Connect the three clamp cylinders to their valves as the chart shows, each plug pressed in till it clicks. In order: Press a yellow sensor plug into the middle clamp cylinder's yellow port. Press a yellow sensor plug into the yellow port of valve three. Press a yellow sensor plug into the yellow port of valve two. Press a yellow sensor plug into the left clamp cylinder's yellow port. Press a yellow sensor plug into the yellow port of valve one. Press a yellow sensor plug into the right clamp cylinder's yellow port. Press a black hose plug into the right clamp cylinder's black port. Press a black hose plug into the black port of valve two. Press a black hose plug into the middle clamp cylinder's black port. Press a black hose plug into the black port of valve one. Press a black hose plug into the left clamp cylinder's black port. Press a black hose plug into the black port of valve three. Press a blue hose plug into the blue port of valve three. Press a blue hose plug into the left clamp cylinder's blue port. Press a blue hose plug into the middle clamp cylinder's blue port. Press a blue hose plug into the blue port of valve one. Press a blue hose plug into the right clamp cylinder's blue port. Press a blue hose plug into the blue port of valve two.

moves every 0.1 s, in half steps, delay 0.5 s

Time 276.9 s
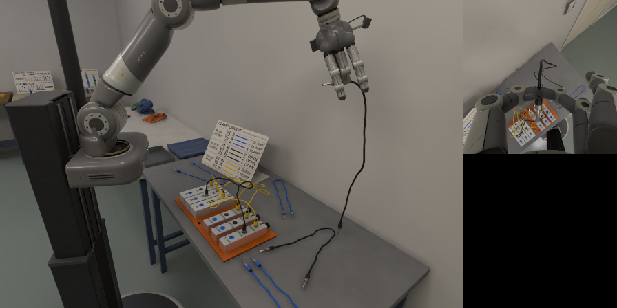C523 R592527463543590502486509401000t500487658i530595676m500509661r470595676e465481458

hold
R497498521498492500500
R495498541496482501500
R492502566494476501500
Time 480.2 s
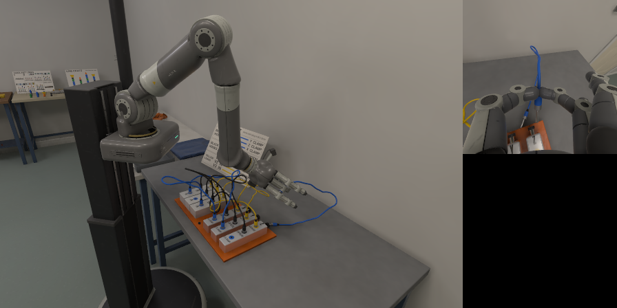C523 R561633480583553518526492404000t500487658i530595676m500508661r470595676e490498458

R389538443512474484500
R390542449508478487500
R395546452506482489500
R408554468505484493500e467574459
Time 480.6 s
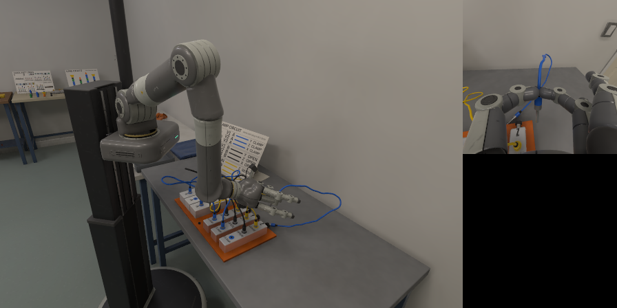C523 R548633463589527537539497408000t500487658i530595676m500508661r470595676e482514430

R427560487505486495500
R457560509505490495500
R483556523505492495500
R502540526503492495500
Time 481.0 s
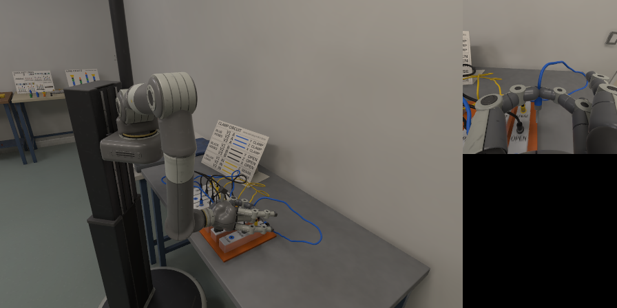C523 R524640451584512553553499415000t500487658i530595676m500508661r470595676e470530412

R514524522503496495500
R510512515
hold
R500500500
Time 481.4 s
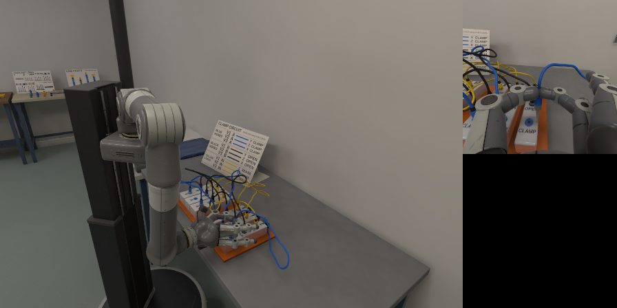C523 R511652450580506560560500420000t500487658i530595676m500508661r470595676e463547404

hold
hold
hold
hold
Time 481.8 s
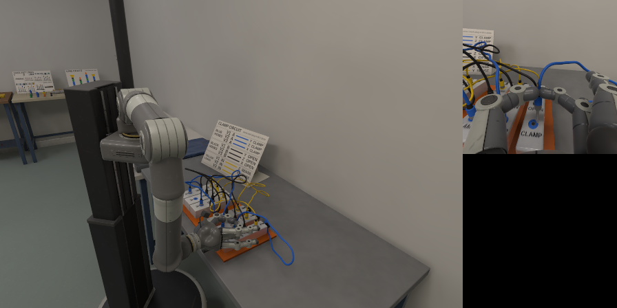C523 R513656454578502562562500422000t500487658i530595676m500508661r470595676e464556404

R508486487498504502500
R520472472496510503500
R532458462496518503500
R542448459497522505500
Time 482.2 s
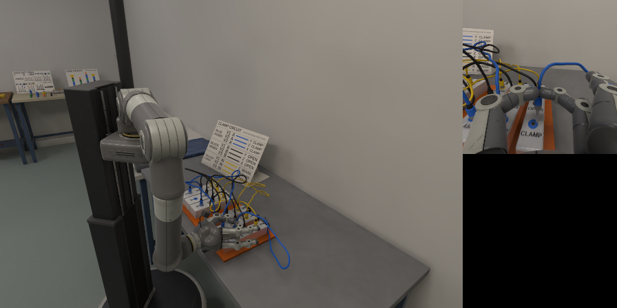C523 R513656454578503562562500422000t500487658i530595676m500508661r470595676e465556404

R554444461497524505500e500430510
R566446469499526504500e506436515
R573450476501526504500
R576452480501526504500
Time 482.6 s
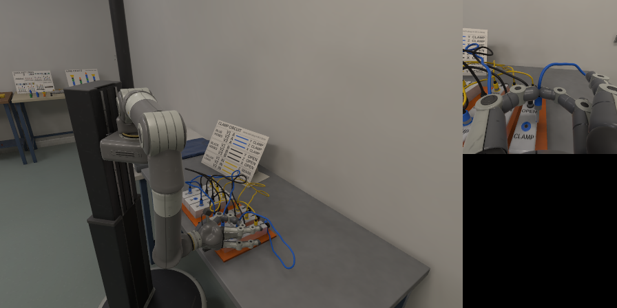C523 R516652450582505558558499418000t500487658i530595676m500508661r470595676e464552404

R576454482499528504500
R578454481498528502500
R578454481500526502500e516458526
R578456479500524502500e519458529
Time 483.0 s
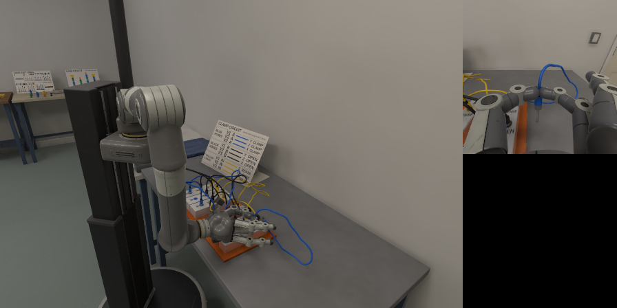C523 R529640441591509541542500409000t500487658i530595676m500508661r470595676e464537406

R580456479500522502500e519462529
R580454479500522502500e517466530
R578454479502520500500e519470529
R575452478502518498500
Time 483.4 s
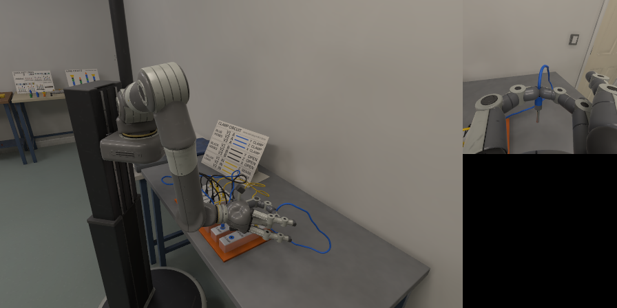C523 R547630436597512523523501403000t500487658i530595676m500508661r470595676e465526411

R576446480499514496500
R568444485499510494500
R549456512499498496500
R525472541498486498500
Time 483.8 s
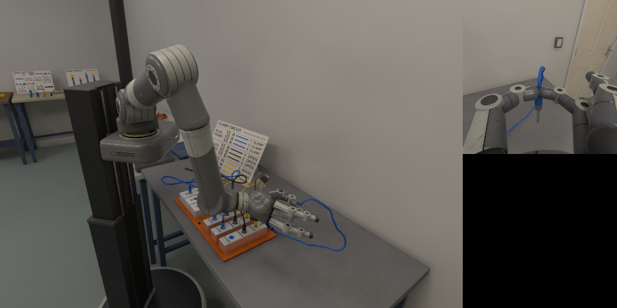C523 R564620431599513507507502400000t500487658i530595676m500508661r470595676e469517417

R489494558498476500500
R460512567496468503500
R446520565496464503500e498496502
R442520566496460503500
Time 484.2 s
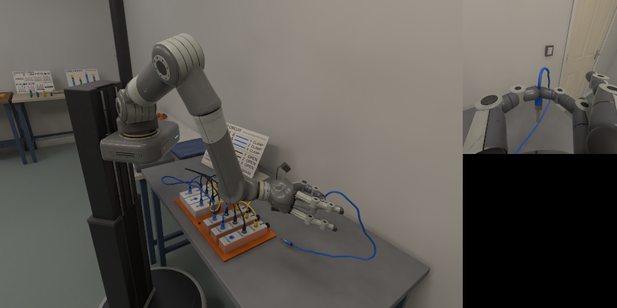C523 R580608429599510501500503400000t500487658i530595676m500508661r470595676e473510424

R440518566494456503500
R438518565494454501500
R438518565496454499500
R439518562498454498500
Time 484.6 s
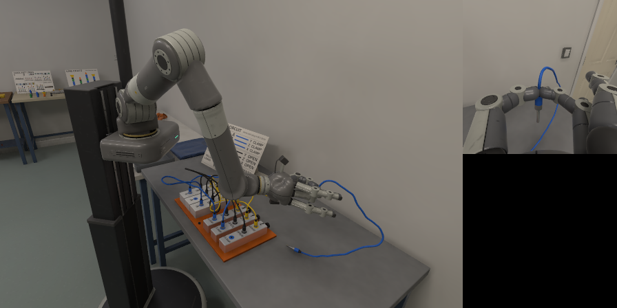C523 R575609441598512518518501402000t500487658i530595676m500508661r470595676e472509425

R436522557498454498500
R431528548500458500500e518524497
R425536524502468502500
R421544503502476502500
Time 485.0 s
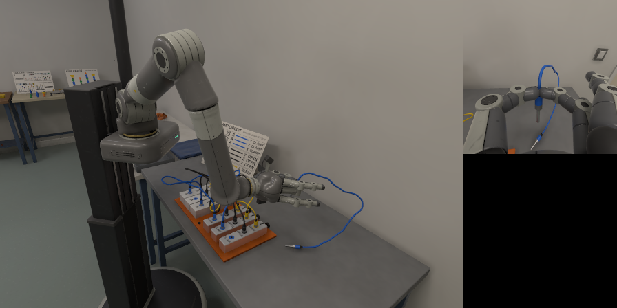C523 R562613456587514547548497412000t500487658i530595676m500508661r470595676e472508425

R424546478502486502500
R427548461
R428548455502502502500
R432548452504506499500
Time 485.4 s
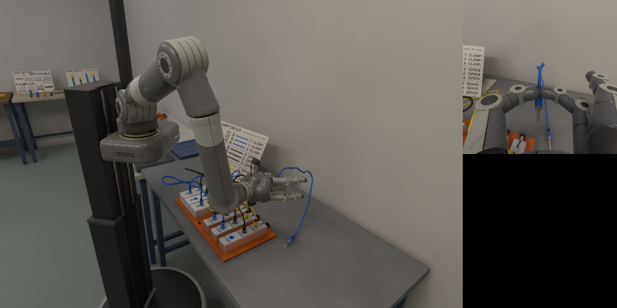C523 R548618468569514571572496431000t500487658i530595676m500508661r470595676e475512424

R434550454504510499500
R435552460506514499500
R438560469506516497500
R446568482506516497500
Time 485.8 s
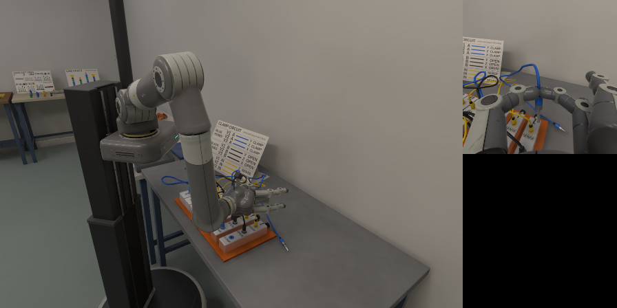C523 R529629462564513576577498436000t500487658i530595676m500508661r470595676e471522416

R465568499505514495500e480584475
R486562512505512495500
R501546520503508495500
R507528519502506498500
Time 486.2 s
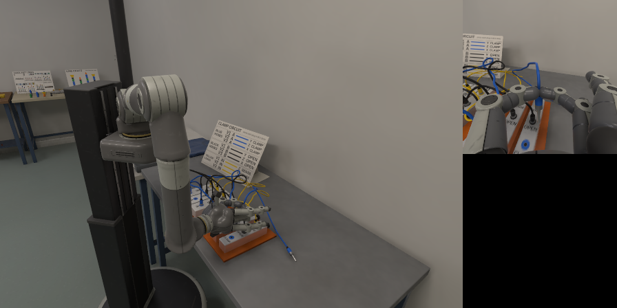C523 R515641453571509569570499428000t500487658i530595676m500508661r470595676e462536406

R506514511
hold
R500500500500500500500
hold
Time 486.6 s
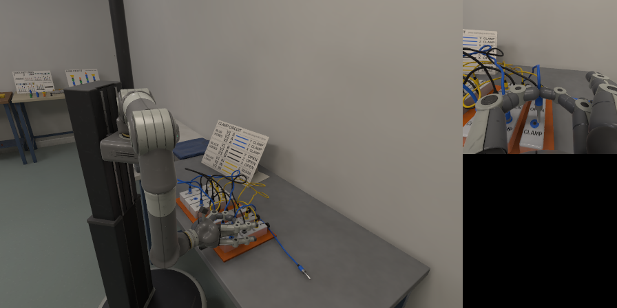C523 R511653454577504563563500423000t500487658i530595676m500508661r470595676e459550402

hold
hold
hold
hold
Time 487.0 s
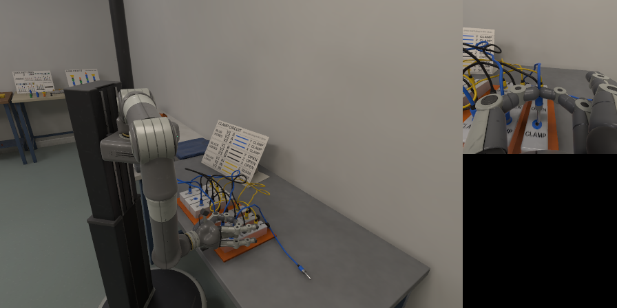C523 R512656456578504562562500422000t500487658i530595676m500508661r470595676e459555402

hold
hold
hold
hold
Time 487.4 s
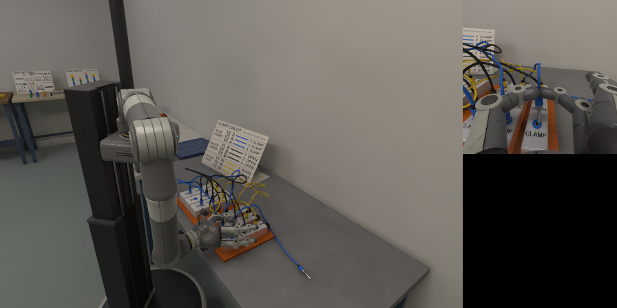C523 R512656456578503562562500422000t500487658i530595676m500508661r470595676e459555402

hold
hold
hold
hold
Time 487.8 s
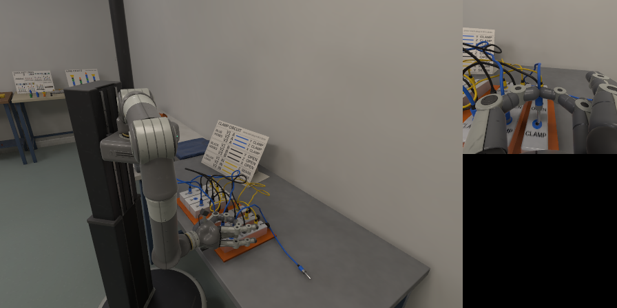C523 R512656456578503562562500422000t500487658i530595676m500508661r470595676e459555402

hold
hold
hold
hold
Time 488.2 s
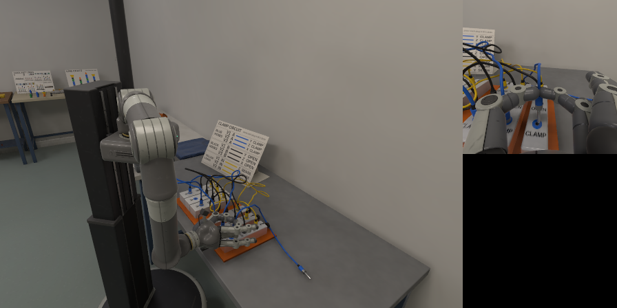C523 R512656456578503562562500422000t500487658i530595676m500508661r470595676e459555402

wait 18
R500504502
R501508504
R503510506
R503510506502500500500
R501510504
R498510500
R495506497
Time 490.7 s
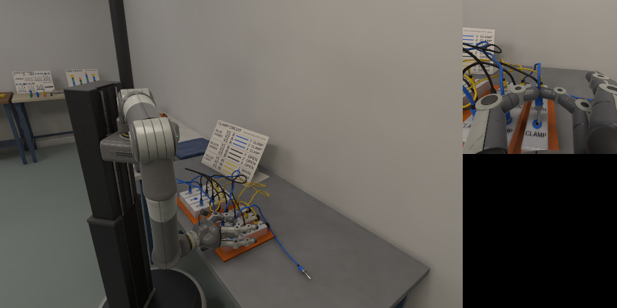C523 R512656456578503562562500422000t500487658i530595676m500508661r470595676e459556402

R495504493
R492502491
R491500491
R491502491
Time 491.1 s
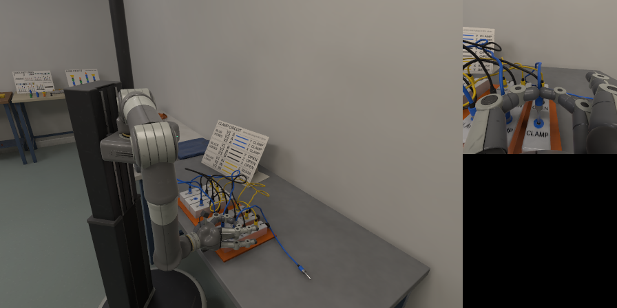C523 R512659457578503562562500422000t500487658i530595676m500508661r470595676e459559402

R490502489
R488500490
R488500488
R490502487498502500500
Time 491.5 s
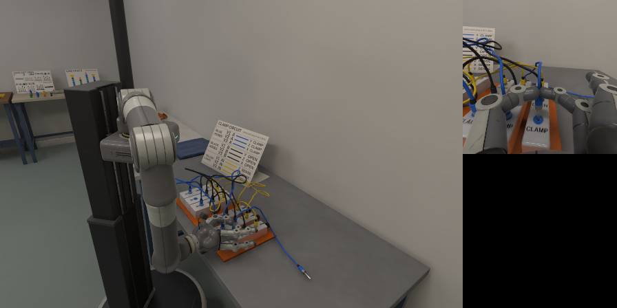C523 R511659456578503562562500422000t500487658i530595676m500508661r470595676e458560401

R490504489
R493506493494500503500
R495508495492500503500
R497510494492500503500
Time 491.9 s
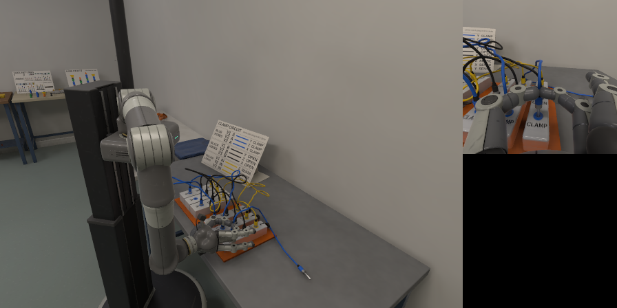C523 R509659454578502562562501422000t500487658i530595676m500508661r470595676e457560401

R497512494493500505500
R497514494493500505500
R497514494492500503500
R495514495492500503500
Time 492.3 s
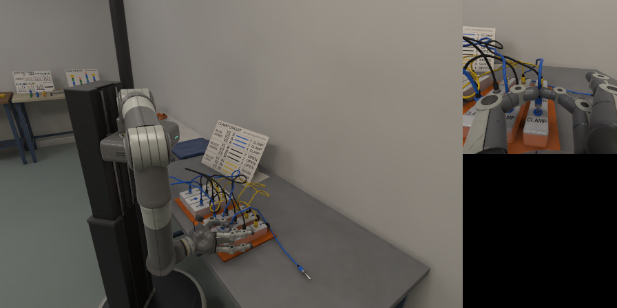C523 R508660453579503562562500421000t500487658i530595676m500508661r470595676e456560400

R495514495493502505500
R497516492493502505500
R495518493491502506500
R495518493491500506500
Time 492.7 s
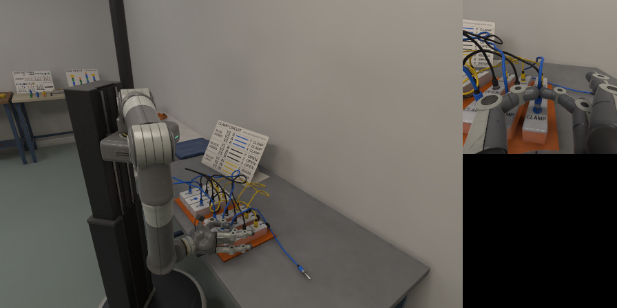C523 R508662453578507562562498422000t500487659i530595676m500508661r470595676e458559401

R495516493493500505500
R495516493492502503500
R495516493492502503500
hold
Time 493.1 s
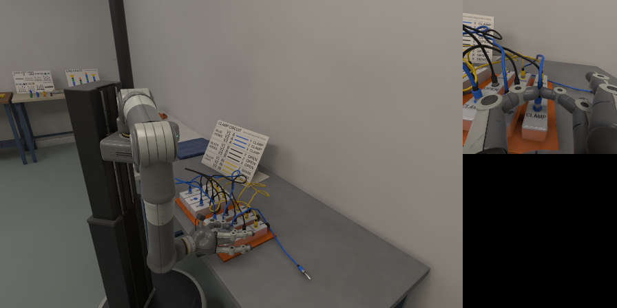C523 R508663453578510561562495422000t500487659i530595676m500508661r470595676e459558402

R500500500502500500500 B500500500
hold
hold
hold
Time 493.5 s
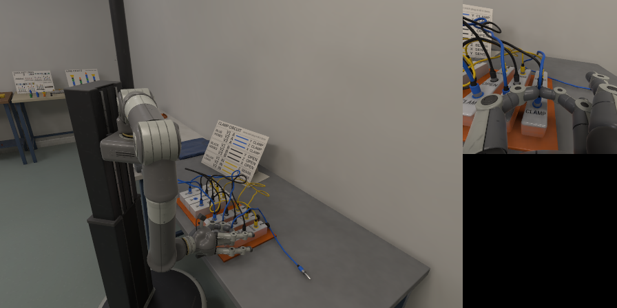C523 R509665453578514560562493422000t500486659i530595676m500508662r470595676e461557403

hold
hold
R500498498t500517489i500501500m500474481r500501499
R497494494t500508493i500511495m500487489r500512494
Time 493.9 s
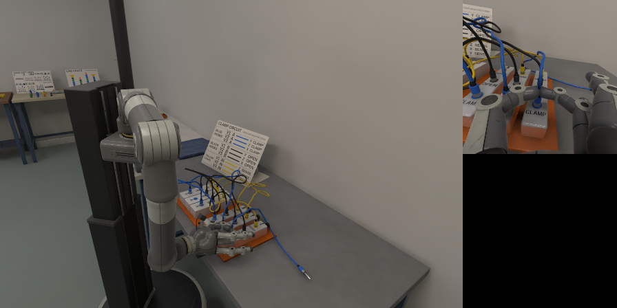C523 R509665453578514560562493422000t500486659i530595676m500508661r470595676e461557402

R487490482496502503500t500495498i500520489m500505496r500517491
R478484467491504506500t500489499i500522486m500514499r500523486
R478472441483510507500t500489498i500520486m500516500
R494460426477514506500t500492500m500512502r500514489
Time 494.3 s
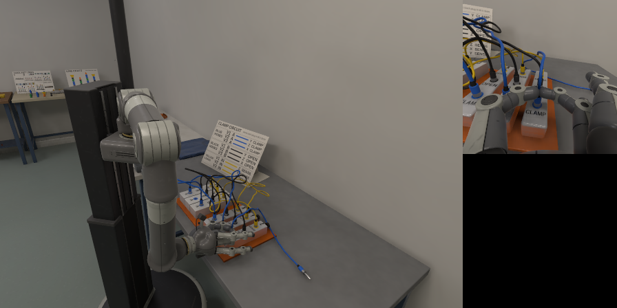C523 R509665453579514560562493422000t500486659i530595676m500508661r470595676e461557402

R522450424464518504500i500507494
R545444430452522502500e520390535
R555450455441524501500e534398549
R558462481438520502500e546410559
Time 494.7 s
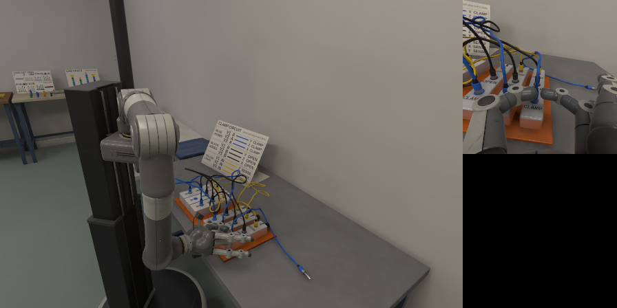C523 R506662448580519558560491420010t500481658i530615665m500515659r470614666e460553402

R558472495435516509500e556420572
R556480497434512515500e564426585
R554486497436508520500e573432602
R554488495439506524500
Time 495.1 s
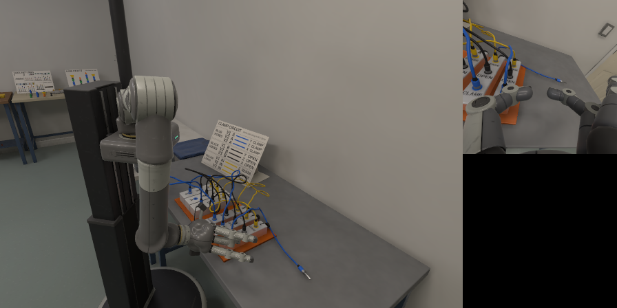C523 R512652431586535536548467419024t500475657i530624657m500523660r470624657e460532406

R552488496444504527500
R546488497451504532500e543446615
R536492500459504535500e530450611
R531494503468504538500e526458611
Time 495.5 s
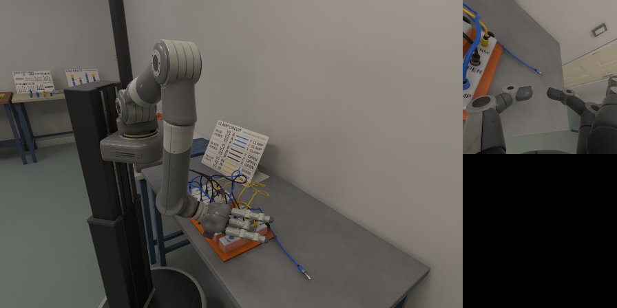C523 R524646428585552506545435439025t500475657i530624657m500523660r470624657e472513421

R535496502476502538500e521466604
R541500504484498537500e520478596
R545506501488494538500e521494582
R549512500490488540500e523506565
